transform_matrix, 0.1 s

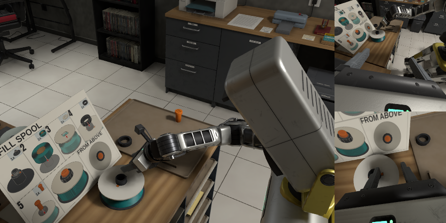R 552 -186 897, 71 -10 -70, -8 -100 6, 57. L 346 276 1072, 17 -88 -44, -98 -10 -18, 110. Base. Camera 143 504 1675, 30 -76 -58, -92 -38 2
right matrix: 0.703 -0.081 0.706 0.552 -0.018 -0.995 -0.097 -0.186 0.711 0.055 -0.701 0.897; gripper: 0.057
left matrix: -0.116 -0.978 0.171 0.346 -0.459 -0.100 -0.883 0.276 0.881 -0.181 -0.438 1.072; gripper: 0.110
base: 0.000 0.000 0.000

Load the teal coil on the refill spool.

right matrix: 0.709 -0.029 0.704 0.564 0.018 -0.998 -0.058 -0.205 0.705 0.054 -0.707 0.914; gripper: 0.061
